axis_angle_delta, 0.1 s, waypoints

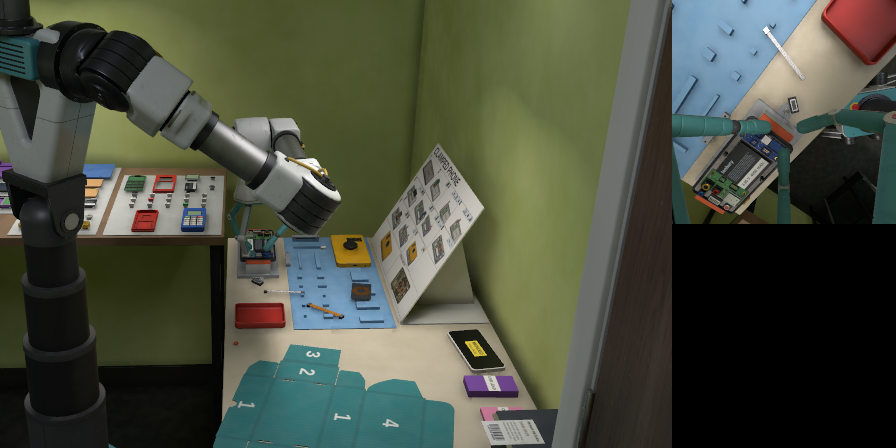R 416 -177 847, -1 -7 -100, -77 64 -4, 34, tips 0 -23 168, 20 12 167, -20 11 167. Base. Camera -912 -1261 1677, 77 50 -39, 56 -82 4

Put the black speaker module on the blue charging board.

position: -0.4 -0.3 -0.3; rotation: -0.07 0.02 1.00 15.4; thumb: 0.0 0.0 0.0; index: 0.0 0.1 0.0; middle: 0.0 0.0 0.0
base: 0.0 0.0 0.0
